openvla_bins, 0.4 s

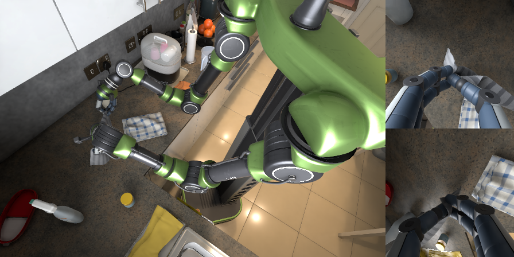R -414 -81 926, -33 69 65, 67 -32 67, 0, tips 0 -5 145, 12 1 146, -12 2 147. L -398 83 808, -45 50 74, -38 -86 35, 0, tips 0 4 144, 12 -4 147, -12 -4 146. Base. Camera 1903, 9 -54 -84

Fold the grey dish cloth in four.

128 124 128 134 126 126 0 128 128 128 128 128 128 128 128 128 128 128 132 127 129 130 0 128 128 128 128 128 128 128 128 128 128 128 128
